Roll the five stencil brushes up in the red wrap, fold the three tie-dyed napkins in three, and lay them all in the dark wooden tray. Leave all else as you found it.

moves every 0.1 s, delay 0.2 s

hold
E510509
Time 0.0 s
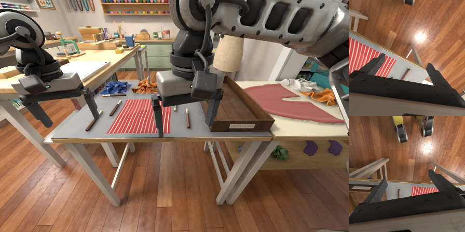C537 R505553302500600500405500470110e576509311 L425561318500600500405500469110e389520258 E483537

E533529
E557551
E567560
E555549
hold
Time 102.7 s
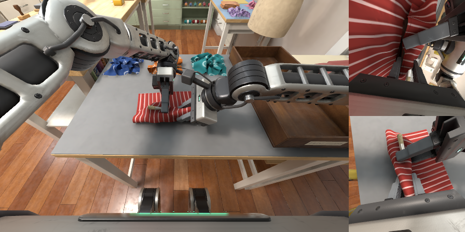C553 R503583311445580525507475596027e604539286 L491581309498545411500411455029e457524304 E500553

R500500501500500500505 L500498498e495500501
L500497499e494500501
L500497500e500498500
L500496502e506495498
R500500500 L500497502501500499500e504495499
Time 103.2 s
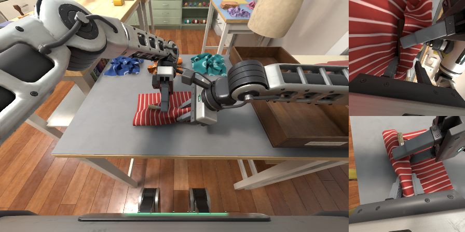C553 R503584311445580525507475597026e605539286 L491579309498544410500410456044e456523304 E500553

Le501497500
R499500500500500500505 L500500500500500500500
hold
hold
hold
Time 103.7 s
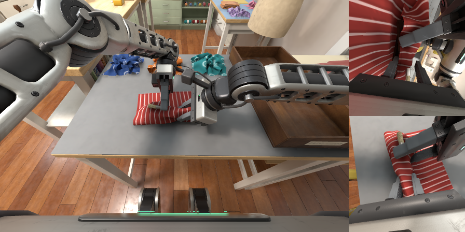C553 R503584311445580525507475596025e604539286 L491579309498545411499411455044e458522304 E500553

R500500500
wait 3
R500502501495498500500
R500504501490496501500
R500505501488495501500
R500506501488495500510
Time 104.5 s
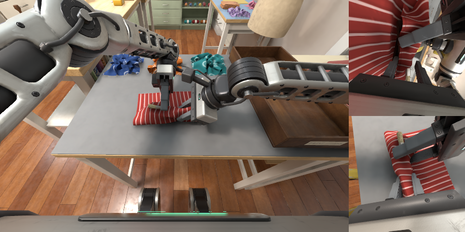C553 R503584311443581517504482598025e604538287 L491579309498545411499411455045e458522304 E500553

R500506500492497500500
R500506500497499500527
R500501500500500500500
R500499500
R502496499501498498500
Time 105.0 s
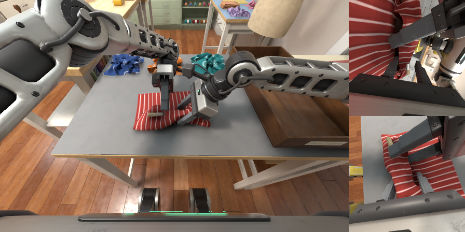C553 R503585311442582505499493600052e603539287 L491579309498545411499411455044e458522304 E500553

R504492497503495497500
R506487495504494497500
R509483494503494498503
R512481493503493497500
R514480493503493497500
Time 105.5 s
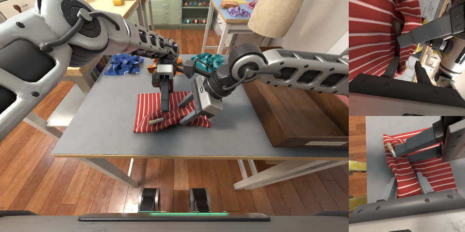C553 R505580309445584504491489599055e605536286 L491579309498545411499411455044e458522304 E500553

R514482495503494497500
R515485497503494497500
R516488498502493497500
R519490500502493497500
R522491501503494498500
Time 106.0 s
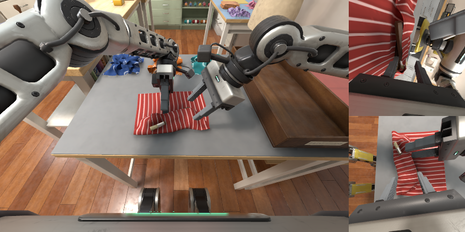C553 R514571307450586503477484596055e609531282 L491579309498545411499411455044e458522304 E500553

R525492501503494498500
R526493502502493497500
R526494502502493497500e510495485
R525495502502494497500e510494485
R523495501503494497500
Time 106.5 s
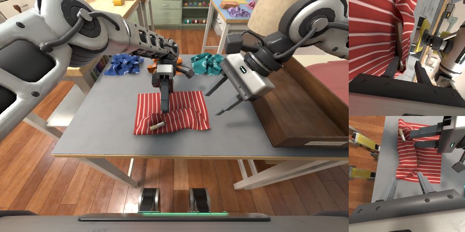C553 R527566308454589501465480591055e616529274 L491579309498545411499411455044e458522304 E500553

R519496501503493497500
R514497501502494498500
R507498501501497499500
R502499500500499499500
R500500500
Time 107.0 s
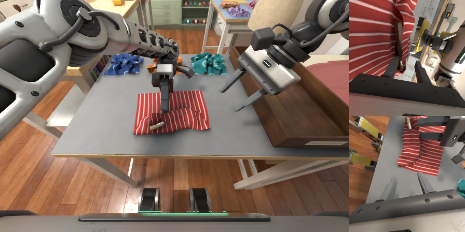C553 R536564308457590500455478586055e619528269 L491578309498545411499411455044e457522304 E500553

hold
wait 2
L500497502507500499504
L499495504513501499500e487475498
L499493505516501499500e483473498
L499493505516501499496e484473496
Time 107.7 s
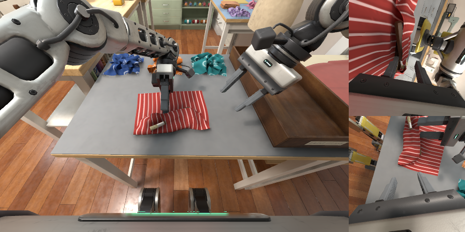C553 R537564308457591500454479586055e619527269 L491577310498551414498414449048e455516303 E500553

L499492504516501499500e482475495
L499492503516501499500e480477494
L498492501516500499500e479477493
L497492499516500500500e478477491
L494492496516499500500e476478490
